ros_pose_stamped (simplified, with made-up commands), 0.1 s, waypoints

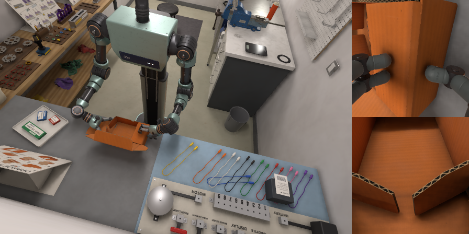R 396 -108 871, -1 88 -47, 100 1 1, 126, tips 0 -90 137, 12 78 143, -12 77 145. L 378 109 916, 2 -67 -74, -3 74 -67, 38, tips 0 25 129, 12 -29 132, -12 -31 135. Base. Camera 863 344 1914, -56 -7 -83, -27 96 10
right_pose: {position: {x: 0.3960, y: -0.1083, z: 0.8713}, orientation: {x: -0.602, y: -0.610, z: -0.364, w: 0.364}}
right_gripper: {position: 0.1261}
right_thumb: {thumb_x: 0.0000, thumb_y: -0.0898, thumb_z: 0.1368}
right_index: {index_x: 0.0115, index_y: 0.0777, index_z: 0.1434}
right_middle: {middle_x: -0.0115, middle_y: 0.0772, middle_z: 0.1452}
left_pose: {position: {x: 0.3783, y: 0.1086, z: 0.9159}, orientation: {x: -0.017, y: 0.934, z: -0.357, w: 0.005}}
left_gripper: {position: 0.0380}
left_thumb: {thumb_x: 0.0000, thumb_y: 0.0250, thumb_z: 0.1289}
left_index: {index_x: 0.0115, index_y: -0.0289, index_z: 0.1323}
left_middle: {middle_x: -0.0115, middle_y: -0.0313, middle_z: 0.1348}
base: {forward: 0.0000, left: 0.0000, turn_left: 0.000}

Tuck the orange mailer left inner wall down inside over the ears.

right_pose: {position: {x: 0.3960, y: -0.1054, z: 0.8685}, orientation: {x: -0.604, y: -0.609, z: -0.360, w: 0.367}}
right_thumb: {thumb_x: 0.0000, thumb_y: -0.0941, thumb_z: 0.1337}
right_index: {index_x: 0.0115, index_y: 0.0821, index_z: 0.1407}
right_middle: {middle_x: -0.0115, middle_y: 0.0814, middle_z: 0.1426}
left_pose: {position: {x: 0.3777, y: 0.1076, z: 0.9150}, orientation: {x: -0.018, y: 0.933, z: -0.360, w: 0.005}}
left_gripper: {position: 0.0232}
left_thumb: {thumb_x: 0.0000, thumb_y: 0.0219, thumb_z: 0.1281}
left_index: {index_x: 0.0115, index_y: -0.0254, index_z: 0.1299}
left_middle: {middle_x: -0.0115, middle_y: -0.0323, middle_z: 0.1358}
base: {forward: 0.0000, left: -0.0001, turn_left: 0.000}
